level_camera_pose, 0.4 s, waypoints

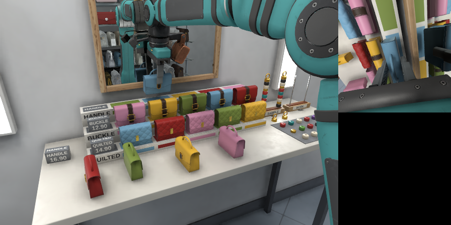R -44 221 822, -6 99 14, -37 -15 91, 30. Base. Camera 436, -1 40 92, 100 1 0
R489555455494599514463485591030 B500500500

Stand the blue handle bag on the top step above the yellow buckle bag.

R488562457494599514463485591000
